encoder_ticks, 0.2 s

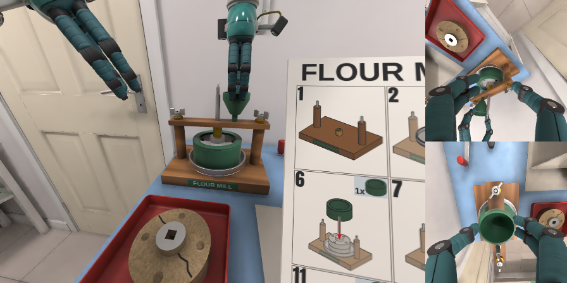R joints 122 53 -110 85 -60 74 69, 521 -165 1039, 1 -1 -100, -92 39 -1, 56, tips 0 -36 145, 12 36 146, -12 37 147. L joints 108 62 -85 104 -71 59 84, 488 62 1056, 16 -40 -90, 93 37 0, 55, tips 0 36 146, 12 -36 147, -12 -36 146. Torso joints 478. Base. Head -14 24. Camera 198 -23 1066, 88 -23 -41, -25 -97 0
3440,2654,798,3015,1365,2890,2834,56,0,-36,145,12,36,146,-12,37,147,3273,2749,1082,3226,1239,2718,3003,55,0,36,146,12,-36,147,-12,-36,146,478,0,0,2048,1885,2322

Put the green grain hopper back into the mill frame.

3435,2654,796,3018,1361,2884,2835,41,0,-23,143,12,25,144,-12,25,145,3273,2749,1082,3226,1239,2718,3003,55,0,37,146,12,-36,147,-12,-36,146,478,0,0,2048,1885,2322
